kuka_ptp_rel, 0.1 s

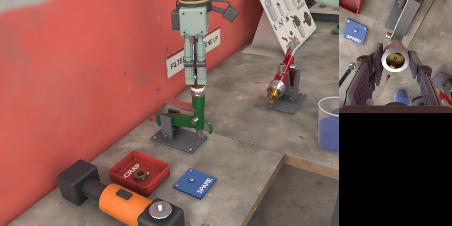R joints 27 108 -77 75 -75 107 -170, 781 122 202, 0 0 -100, 67 -74 0, 40. Torso joints 578. Camera 263 567 498, 71 -49 -50, -61 -79 -8

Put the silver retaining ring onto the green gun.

PTP_REL {A1 0.13, A2 -0.16, A3 -0.07, A4 0.23, A5 -0.09, A6 -0.15, A7 0.04}
GRIP(32.7)
